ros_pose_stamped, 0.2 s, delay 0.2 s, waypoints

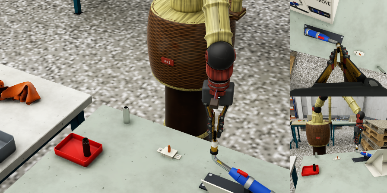R 596 428 228, 0 0 -100, 37 -93 0, 8. Base. Camera 1686 933 1209, -67 -47 -58, -56 83 -3
pose: {position: {x: 0.5957, y: 0.4279, z: 0.2277}, orientation: {x: -0.982, y: -0.189, z: 0.001, w: 0.001}}
gripper: {position: 0.0079}
base: {forward: 0.0000, left: 0.0000, turn_left: 0.000}

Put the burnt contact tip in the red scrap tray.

pose: {position: {x: 0.6036, y: 0.3979, z: 0.2723}, orientation: {x: -0.982, y: -0.188, z: 0.001, w: 0.001}}
gripper: {position: 0.0001}
base: {forward: 0.0004, left: 0.0006, turn_left: 0.001}
